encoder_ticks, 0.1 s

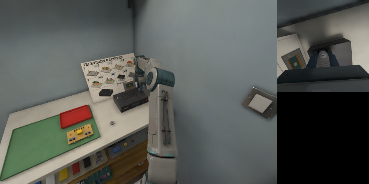R joints 36 53 26 57 -21 74 -96, 664 -278 927, 0 0 -100, -99 13 0, 34. Torso joints 459. Base. Camera -1 107 1484, 69 -39 -61, -49 -87 0
2463,2651,2344,2694,1804,2891,952,34,459,0,0,2048

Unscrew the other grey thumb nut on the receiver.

2430,2641,2270,2692,1864,2883,1275,34,459,0,0,2048
